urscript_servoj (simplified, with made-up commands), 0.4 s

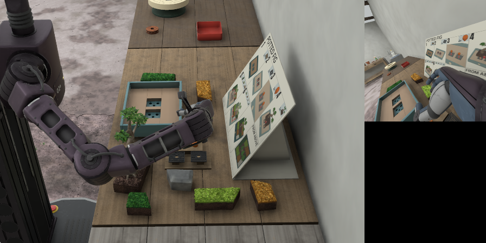R joints 58 45 -43 78 122 -76 10, 511 -118 191, -53 71 -46, 82 58 -5, 30, tips 13 10 95, 13 68 96, 5 37 61, -9 34 55, -18 33 49. Torso joints 582. Base. Camera 496 -1222 957, 0 80 -59, 100 -1 -2
servoj([1.0112, 0.7797, -0.7464, 1.3629, 2.1334, -1.3185, 0.1817])
rq_move(161)
set_thumb([0.013, 0.010, 0.095])
set_index([0.013, 0.068, 0.096])
set_middle([0.005, 0.037, 0.061])
set_ring([-0.009, 0.034, 0.055])
set_little([-0.018, 0.033, 0.049])
set_torso([0.582])
set_base([0.000, 0.000, 0.0000])

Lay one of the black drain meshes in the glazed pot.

servoj([1.4399, 0.6433, -1.4087, 0.9592, 2.3343, -1.4262, -0.4469])
rq_move(159)
set_thumb([0.012, 0.007, 0.093])
set_index([0.013, 0.072, 0.093])
set_middle([0.005, 0.037, 0.062])
set_ring([-0.008, 0.033, 0.056])
